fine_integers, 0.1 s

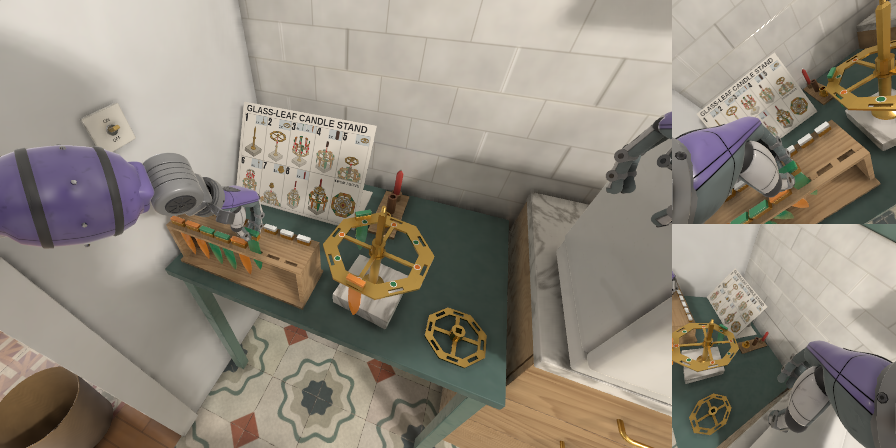R 439 -300 1172, -1 0 -100, 97 25 -1, 41, tips 15 19 124, 24 75 125, 6 75 125, -10 40 66. L 530 253 936, 0 0 -100, -97 26 0, 7, tips 15 -35 124, 23 -57 126, 6 -58 125, -10 -41 59. Base. Camera 123 12 1400, 70 10 -71, 14 -99 0
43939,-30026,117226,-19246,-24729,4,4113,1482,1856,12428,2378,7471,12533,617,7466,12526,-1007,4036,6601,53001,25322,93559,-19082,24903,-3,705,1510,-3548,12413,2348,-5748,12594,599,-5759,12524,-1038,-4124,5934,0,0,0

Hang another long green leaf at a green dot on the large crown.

43938,-30035,117207,-19248,-24728,6,4117,1505,1818,12425,2382,7474,12531,619,7459,12527,-1007,4035,6611,53009,25225,98559,-19080,24932,41,0,1623,-4989,11922,2189,-4860,12287,559,-5002,12161,-1037,-4171,5724,-1,-2,0
